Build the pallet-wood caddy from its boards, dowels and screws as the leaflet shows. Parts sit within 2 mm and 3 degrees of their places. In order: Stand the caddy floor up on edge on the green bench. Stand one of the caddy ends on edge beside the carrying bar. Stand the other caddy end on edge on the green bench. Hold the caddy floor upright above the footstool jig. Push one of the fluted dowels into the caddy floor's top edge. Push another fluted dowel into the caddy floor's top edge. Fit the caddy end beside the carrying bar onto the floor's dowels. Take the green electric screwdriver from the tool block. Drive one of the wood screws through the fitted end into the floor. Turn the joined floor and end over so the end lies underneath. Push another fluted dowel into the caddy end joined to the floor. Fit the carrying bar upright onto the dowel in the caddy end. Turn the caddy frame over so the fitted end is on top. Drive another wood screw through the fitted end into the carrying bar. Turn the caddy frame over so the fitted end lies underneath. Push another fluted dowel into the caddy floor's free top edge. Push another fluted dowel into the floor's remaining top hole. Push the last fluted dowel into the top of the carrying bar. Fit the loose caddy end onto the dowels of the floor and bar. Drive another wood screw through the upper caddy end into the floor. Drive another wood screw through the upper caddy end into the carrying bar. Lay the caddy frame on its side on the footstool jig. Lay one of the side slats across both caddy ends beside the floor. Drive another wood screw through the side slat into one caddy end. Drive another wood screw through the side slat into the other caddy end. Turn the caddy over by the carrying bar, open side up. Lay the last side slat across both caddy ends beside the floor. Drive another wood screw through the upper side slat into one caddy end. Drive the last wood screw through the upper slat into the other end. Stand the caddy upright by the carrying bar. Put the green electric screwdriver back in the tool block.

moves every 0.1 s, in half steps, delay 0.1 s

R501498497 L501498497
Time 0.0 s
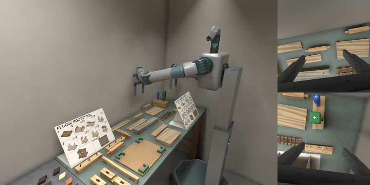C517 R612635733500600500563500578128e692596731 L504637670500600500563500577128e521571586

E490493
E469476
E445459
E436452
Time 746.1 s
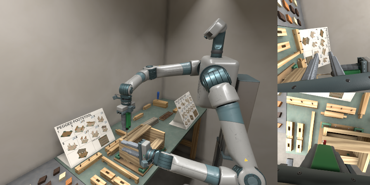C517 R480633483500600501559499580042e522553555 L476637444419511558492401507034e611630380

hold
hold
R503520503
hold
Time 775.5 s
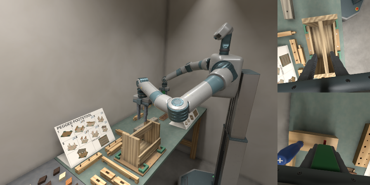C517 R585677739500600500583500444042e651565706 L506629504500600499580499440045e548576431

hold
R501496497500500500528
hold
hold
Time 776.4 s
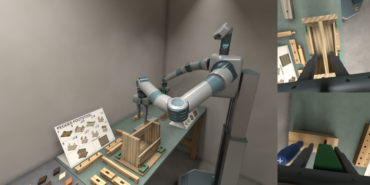C517 R585677739500600500583500444070e650565706 L506629504500600499580499440045e548576431

R501460497e506478504
R501434497e513464508
R501410497
R501396497
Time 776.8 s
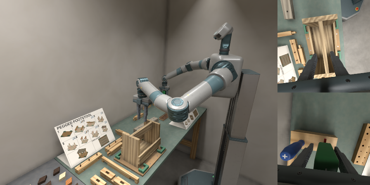C517 R585671739500600500583500444070e652561707 L506629504500600499580499440045e548576431

R501390497
R501388497
R503388497
R501390497
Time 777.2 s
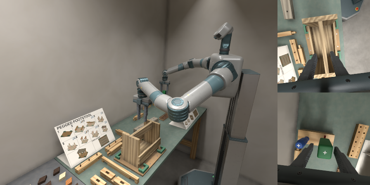C517 R585651739500600500583500444070e660552709 L506629504500600499580499440045e548576431

R501396497
R501416497
R501440497
R503466497
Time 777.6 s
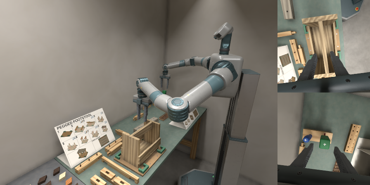C517 R585634739500600500583500444070e663547710 L506629504500600499580499440045e548576431

hold
hold
hold
R501498497
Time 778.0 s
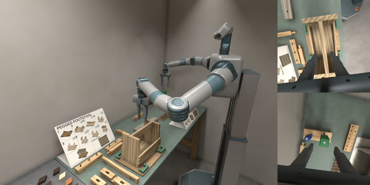C517 R585631739500600500583500444070e664547710 L506629504500600499580499440045e548576431

hold
hold
R501498497
hold
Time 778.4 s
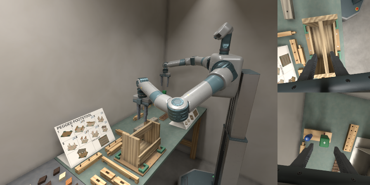C517 R585632739500600500583500444070e664547710 L506629504500600499580499440045e548576431

hold
hold
hold
hold
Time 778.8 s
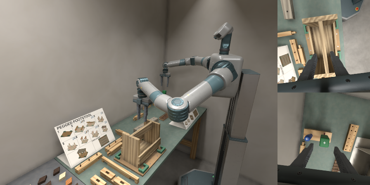C517 R585632739501600500583500444070e664547710 L506629504500600499580499440045e548576431

done
